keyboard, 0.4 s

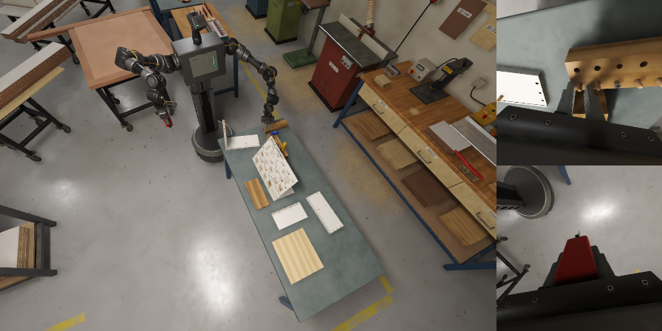R -497 1078 915, 0 100 1, 33 1 -94, 42. L 227 1514 1208, 2 94 -34, 100 -1 4, 19. Base. Camera 1575, 3 88 48, 100 -4 0

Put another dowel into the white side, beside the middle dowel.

R> x10 L> f1 x19
